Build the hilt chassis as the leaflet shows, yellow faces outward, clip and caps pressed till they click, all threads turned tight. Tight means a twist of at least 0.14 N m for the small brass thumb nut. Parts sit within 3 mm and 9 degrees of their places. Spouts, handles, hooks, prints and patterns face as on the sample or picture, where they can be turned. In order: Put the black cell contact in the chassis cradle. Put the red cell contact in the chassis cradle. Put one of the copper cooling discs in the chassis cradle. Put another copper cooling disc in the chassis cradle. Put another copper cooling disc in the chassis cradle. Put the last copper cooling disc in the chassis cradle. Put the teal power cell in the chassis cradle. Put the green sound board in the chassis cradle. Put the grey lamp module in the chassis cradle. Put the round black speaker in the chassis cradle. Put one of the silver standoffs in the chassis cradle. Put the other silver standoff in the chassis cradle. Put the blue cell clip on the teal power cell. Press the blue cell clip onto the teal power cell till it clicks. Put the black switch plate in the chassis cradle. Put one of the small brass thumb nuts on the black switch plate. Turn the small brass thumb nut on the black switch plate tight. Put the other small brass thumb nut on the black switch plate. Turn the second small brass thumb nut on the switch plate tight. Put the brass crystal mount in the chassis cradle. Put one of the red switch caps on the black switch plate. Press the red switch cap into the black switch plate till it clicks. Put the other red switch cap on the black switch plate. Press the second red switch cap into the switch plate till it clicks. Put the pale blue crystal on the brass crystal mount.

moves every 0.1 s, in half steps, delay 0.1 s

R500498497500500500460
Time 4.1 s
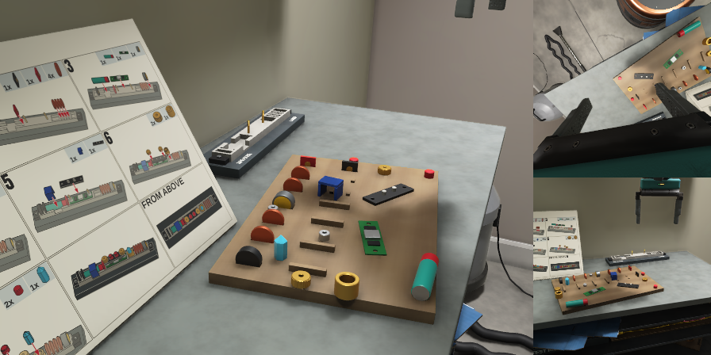C524 R573524438500600500435500424110

R496500501500504500460
R488506504500510500460
R473522510500524500460
R457544516500538500464
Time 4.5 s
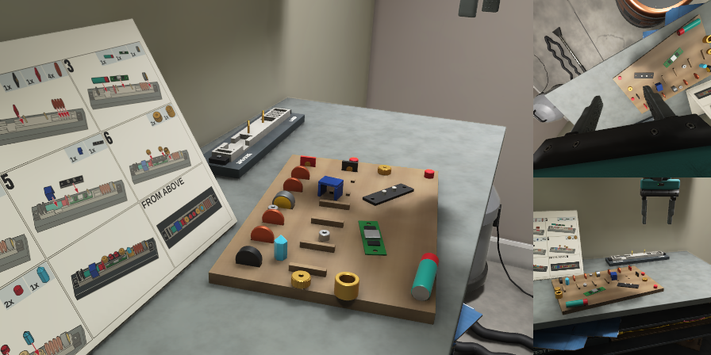C524 R571526439500600500432500427049

R442572525500552500500
R426596532500566500500
R418614538501576502500
R412626539501582502500
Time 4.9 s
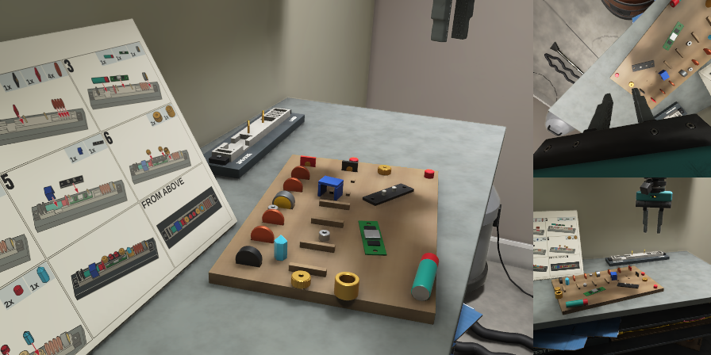C524 R561539443500600499413500451034

R411630541503586500500
R411632538502588499500
R414632538502584499500
R417630536500578500500
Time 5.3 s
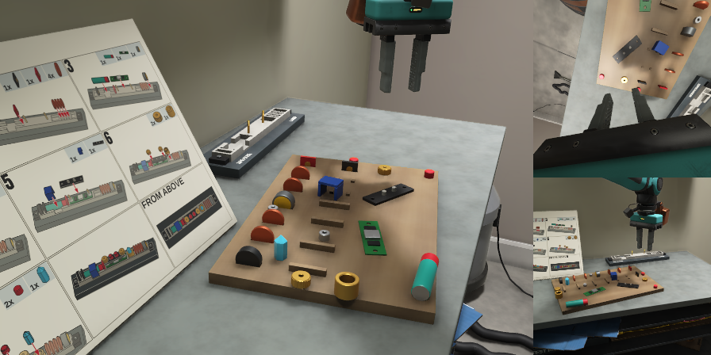C524 R548559450500600500400500495034

R426620532501566502500
R442606525501554502500
R457586516501538502500
R477566509
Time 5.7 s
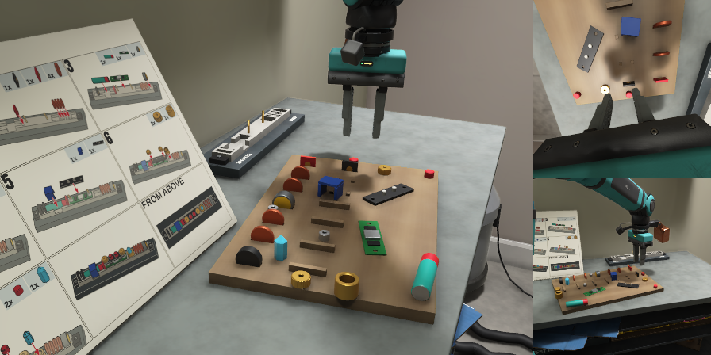C524 R538576455500600500404500526034

R488544504
hold
hold
hold
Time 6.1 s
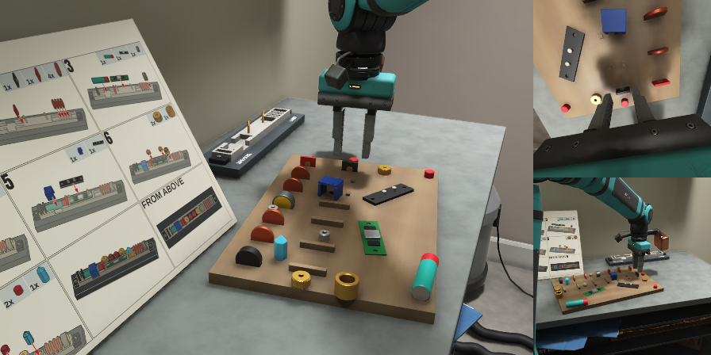C524 R537582456500600500405500531034

R500498497
hold
R500498497
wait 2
R499496496
hold
R499494496
hold
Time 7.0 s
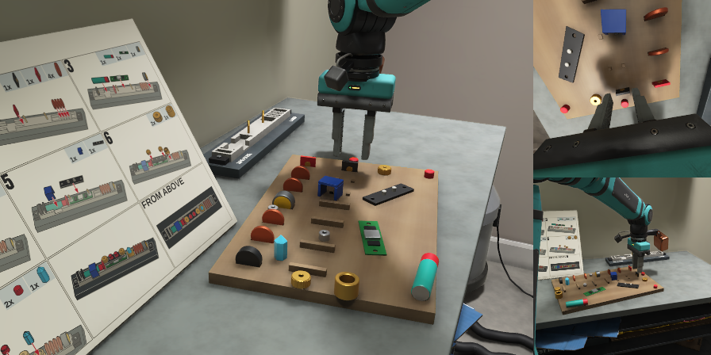C524 R536582455500600500405500530034

R500496497
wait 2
R500510500
R498522501
R498532501
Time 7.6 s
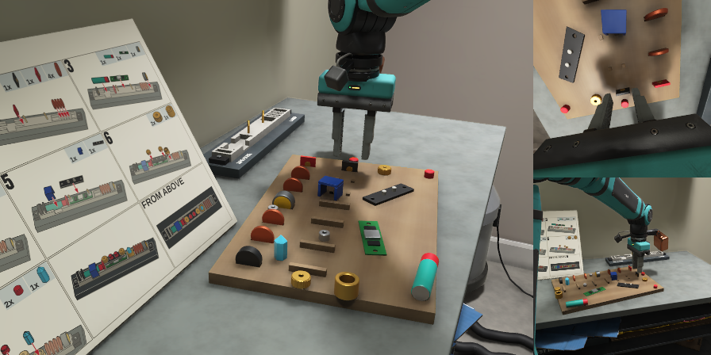C524 R536583455500600500405500530034

R498534501
R499524498
hold
R500502497502500499500
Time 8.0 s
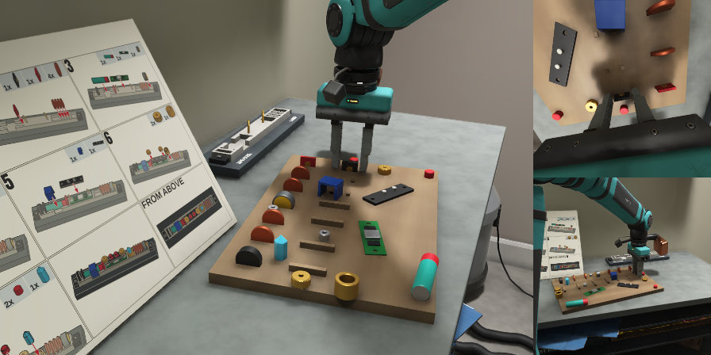C524 R536588456500600500405500530034

hold
hold
R500498497500500500486
hold
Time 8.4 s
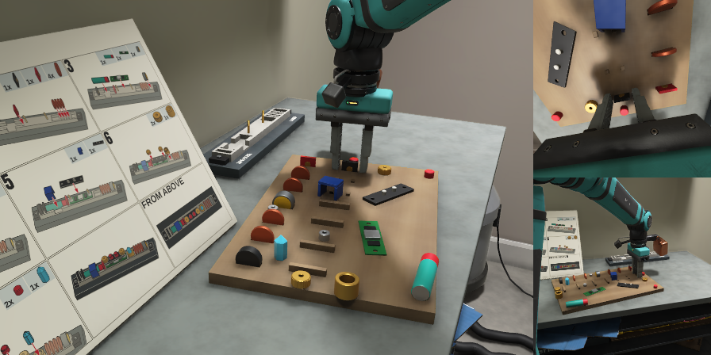C524 R536588456500600500405500530032

hold
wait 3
R500486500
R500472500
R500450500
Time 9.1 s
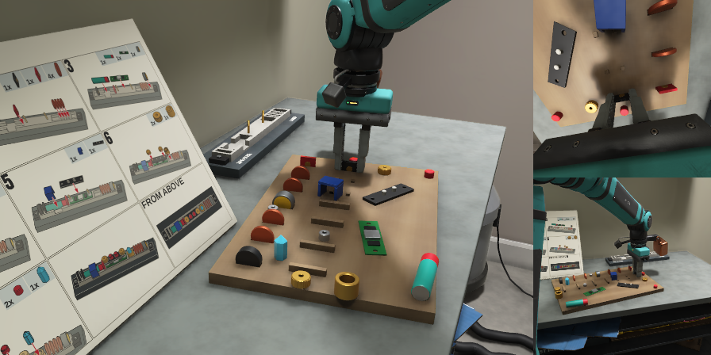C524 R536588456500600500405500530025

R494432499
R469418505500502500500
R433414514500504500500
R389428524500506500500
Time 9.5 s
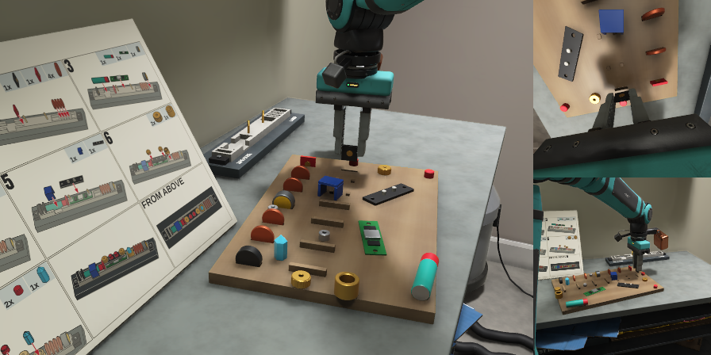C524 R534578456500600500405500531025

R356448534500508500500
R335468539500510500500
R326482541500510500500
R331494540500510500500
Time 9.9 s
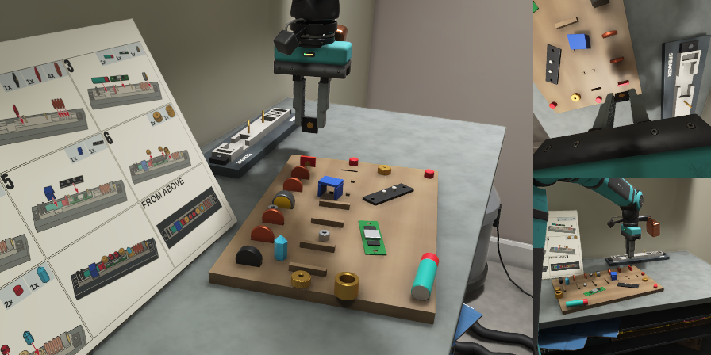C524 R513570462501600500406501535025

R343504536501508502500
R376522527501506502500
R411538518
R450548509501504502500
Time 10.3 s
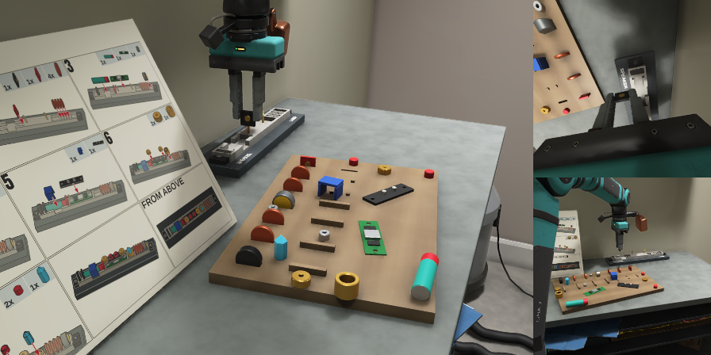C524 R490572468501600500408501539025

R478550504
R493534500
hold
R499506498
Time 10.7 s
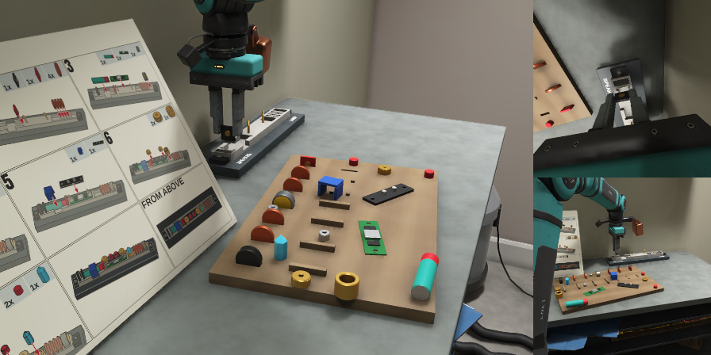C524 R486579469500600500408500540025

hold
hold
hold
R499502496
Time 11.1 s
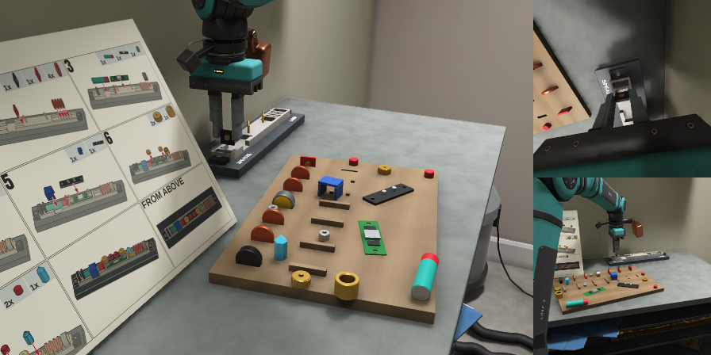C524 R486579469500600500408500540025

R496506495
R496510495
R498508497
R500502497
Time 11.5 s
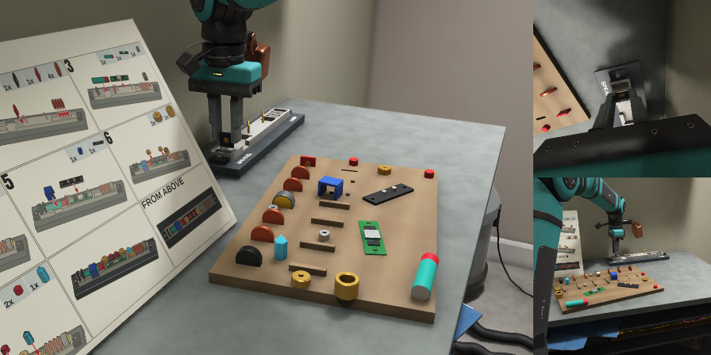C524 R486581469500600500408500540025

R500496497
hold
R500498497
R499502498
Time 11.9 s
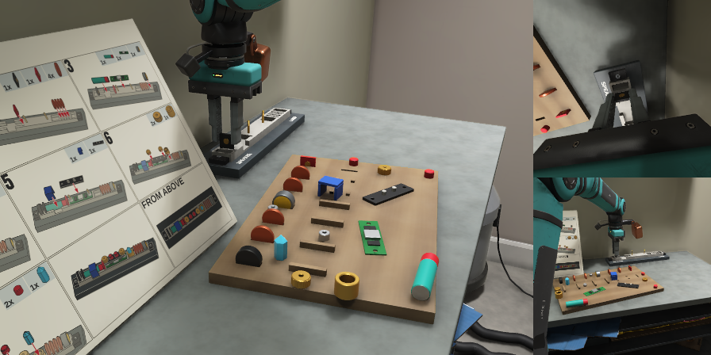C524 R486581469500600500408500540025

R502506499
R502512499
R500516497
R500514497498500501500
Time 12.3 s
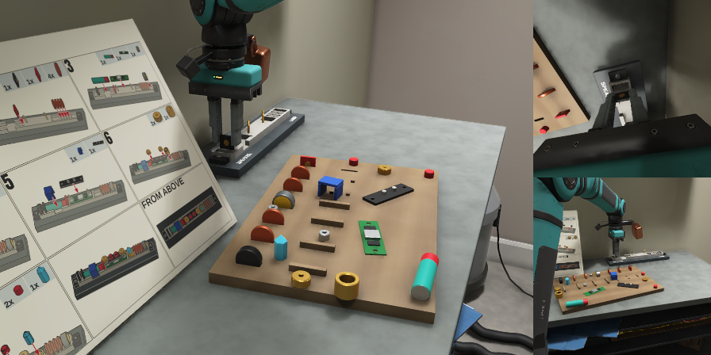C524 R486583469500600500408500540025

R500506497
R500500497
hold
hold
R500498497500500500510
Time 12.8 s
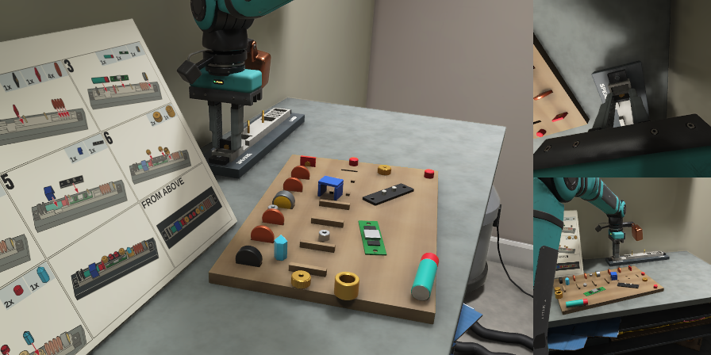C524 R486584469500600500408500540025

R500498497500500500507
hold
hold
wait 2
R500488497
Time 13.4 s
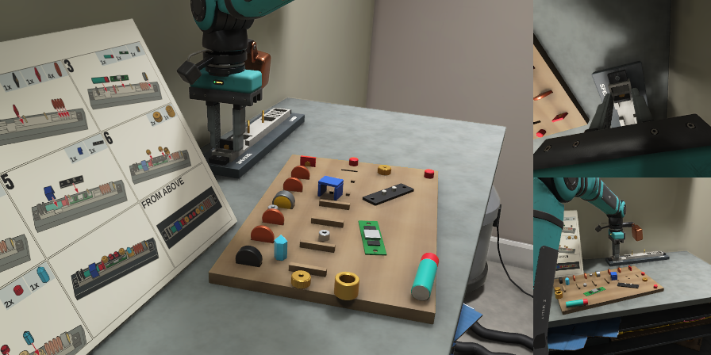C524 R486584469500600500408500540032

R500476497
R500456497
R509442496502498499500
R540438490502496499500
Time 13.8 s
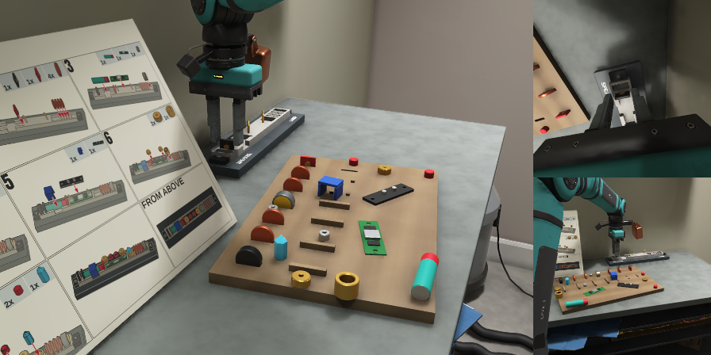C524 R486579469500600500408500540032

R580442481500492500500
R620460471500490500500
R646478465500488500503
R647498464500488500500
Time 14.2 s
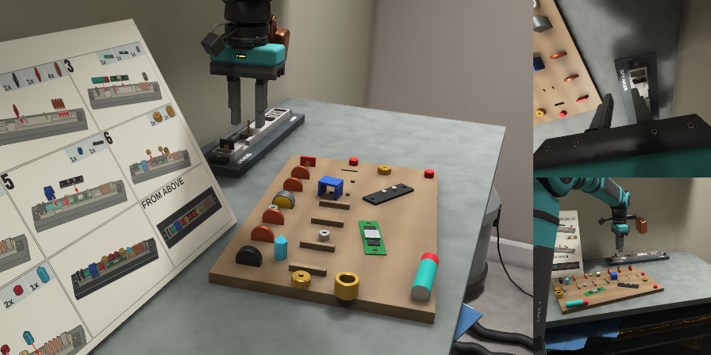C524 R500572465500600500407500536035

R634514469500488500500
R599532477
R563548484500494500500
R533554491
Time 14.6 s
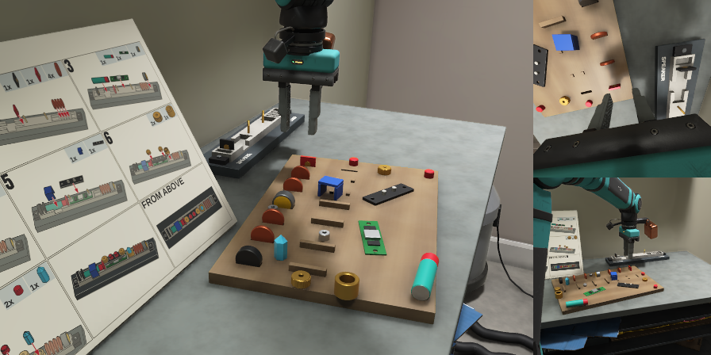C524 R518576462499600500405500531035

R512550493
R505534496
R502518496502500499500
hold
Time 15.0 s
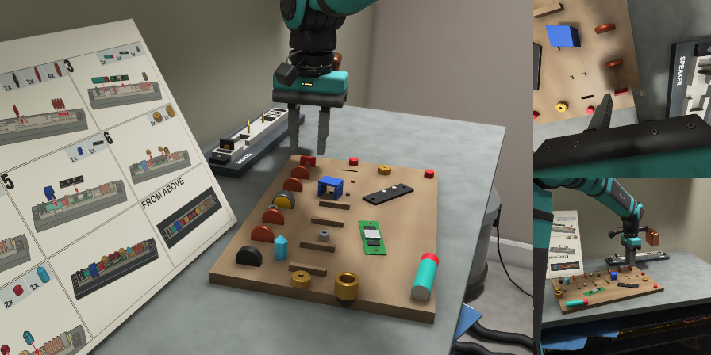C524 R519583461500600500405500530035

hold
hold
R502506499
R502516499
R502524499
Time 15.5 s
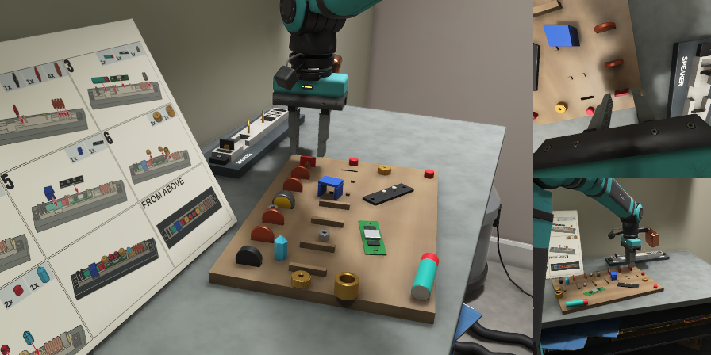C524 R519584461500600500405500530035

R502526499
R500520497
hold
hold
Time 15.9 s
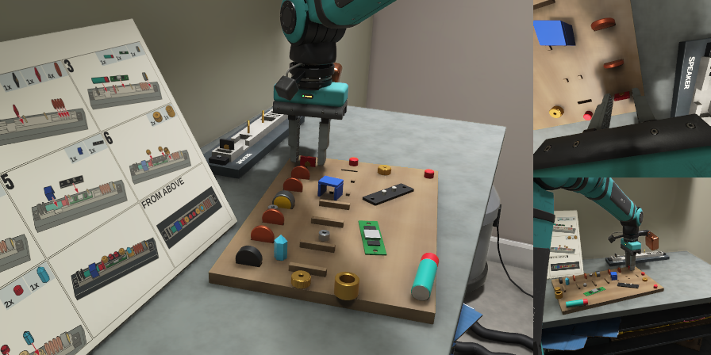C524 R520588461500600500405500530035

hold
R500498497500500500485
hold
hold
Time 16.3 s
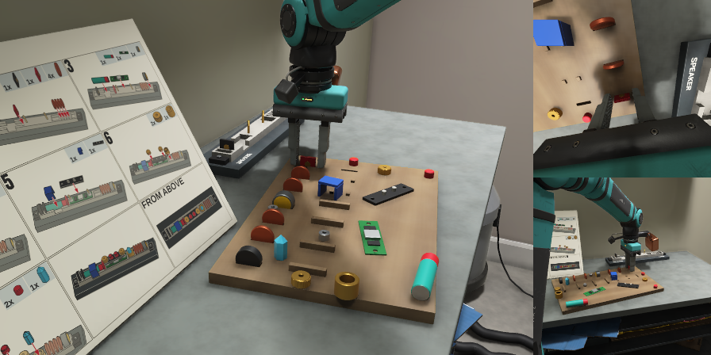C524 R520588461500600500405500530025

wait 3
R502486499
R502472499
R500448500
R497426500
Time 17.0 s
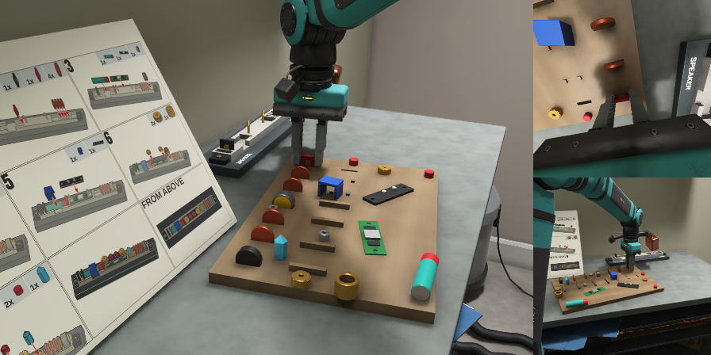C524 R520587461500600500405500530025

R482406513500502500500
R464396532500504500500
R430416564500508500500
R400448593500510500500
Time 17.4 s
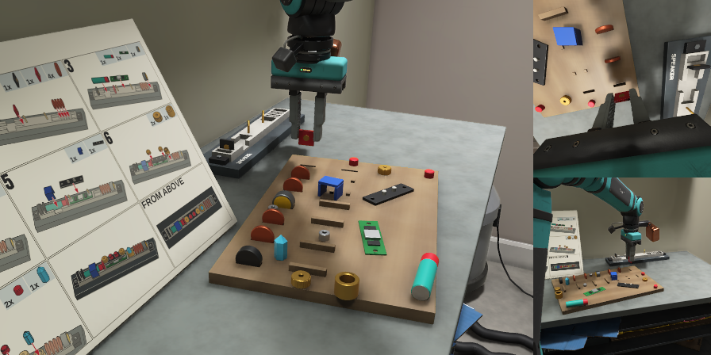C524 R517573464500600500405500531025

R382482609500512500500
R377506610500512500500
R402528589500512500500
R429544562
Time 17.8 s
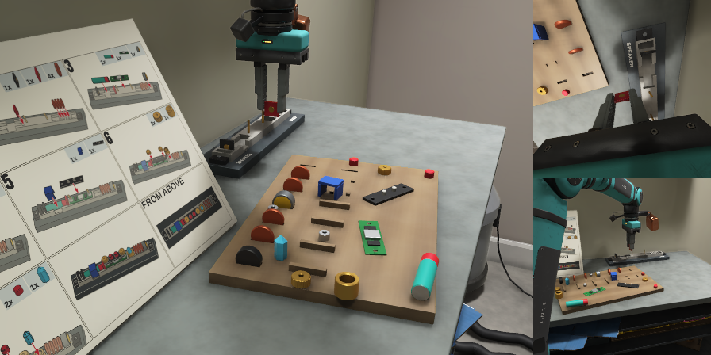C524 R500570480501600500407501537025

R460554534
R481552514
R494538505
hold
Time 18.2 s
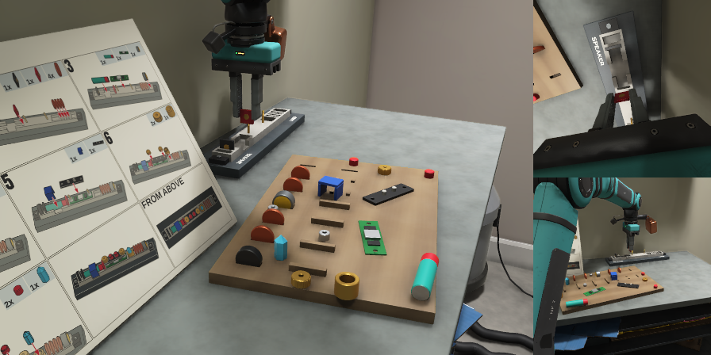C524 R493578486500600500408501539025

hold
hold
R500498497
hold
hold
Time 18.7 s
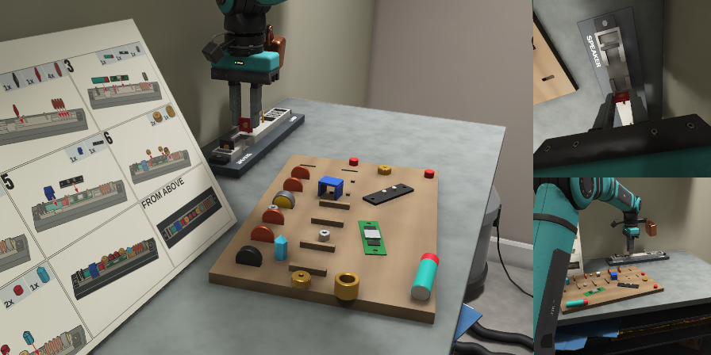C524 R493580486500600500408500539025

R499500498
R499504498
R499508498
R500508497
R500502497
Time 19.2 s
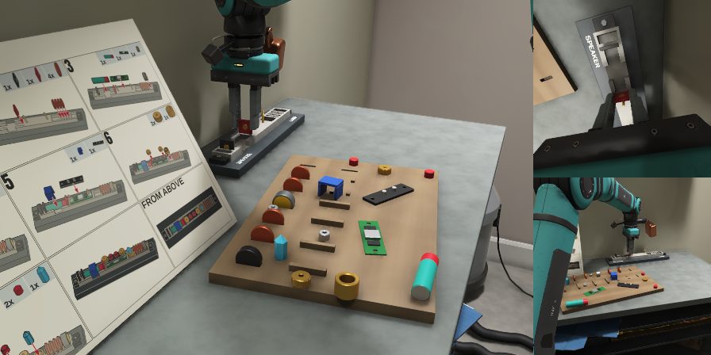C524 R493581486500600500408500539025

R500496497
hold
R500498497
R500502497
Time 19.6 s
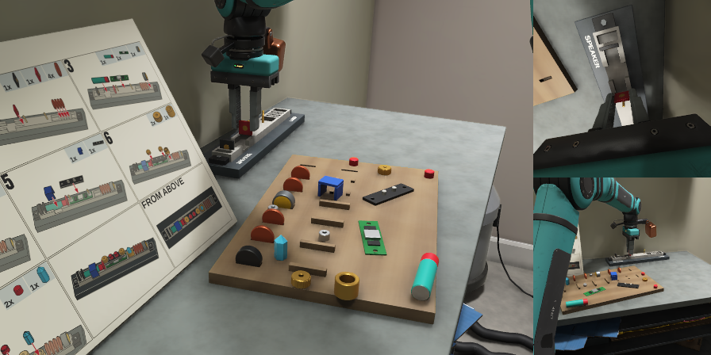C524 R493581486500600500408500539025

R500506497
R500510497
R500514497
R500512497
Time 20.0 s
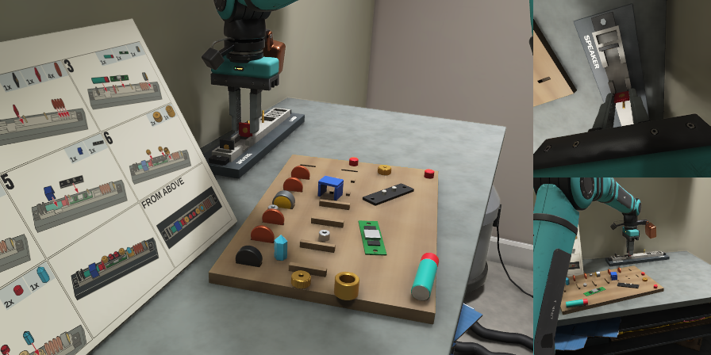C524 R493583486500600500408500539025

hold
hold
hold
R499498498500500500510
R499498498500500500507
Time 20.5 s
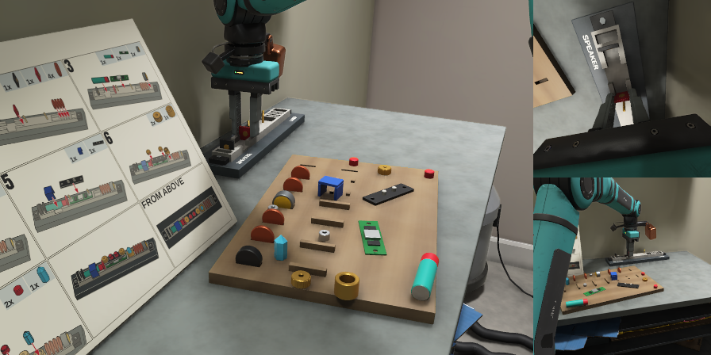C524 R493584486500600500408500539025

hold
hold
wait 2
R500486497
R502474496
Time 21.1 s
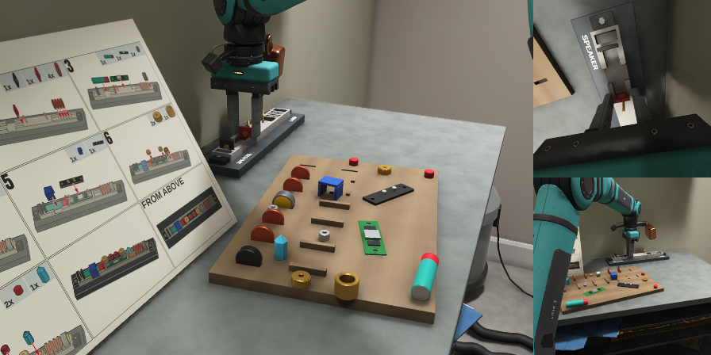C524 R493584486500600500408500539032

R502456496
R506442488
R522440462501498502500
R542446429501496502500
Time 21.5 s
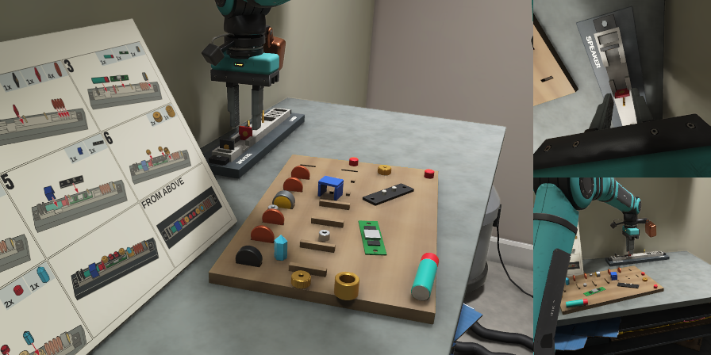C524 R493578486500600500408500539032

R564464394501492502500
R577484369500490500500
R583504357500488500500
R583518357499490498506
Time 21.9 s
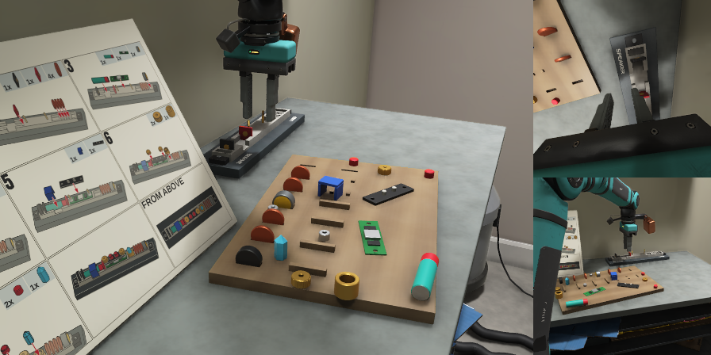C524 R502573471499600500407499536032

R575528373499490498500
R564536394499492498500
R543540426
R525540457
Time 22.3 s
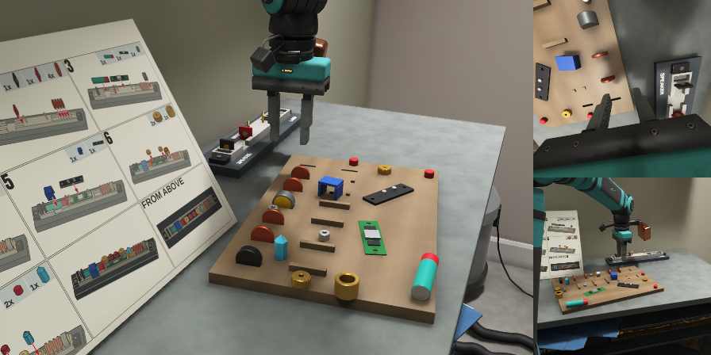C524 R513578452500600500405500531038

R510530480
hold
hold
hold
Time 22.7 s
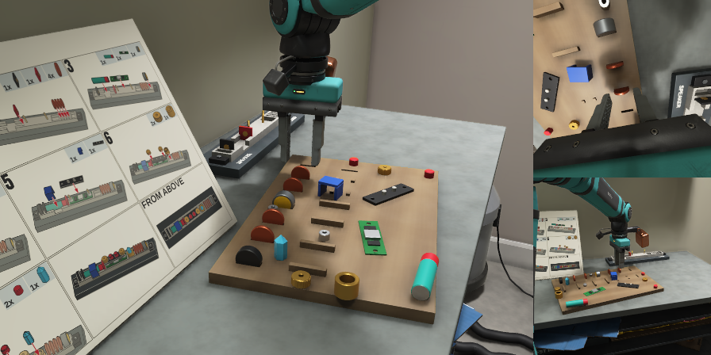C524 R515583448500600500405500530038

hold
R500508497
R500520497
R500530497
R502534499
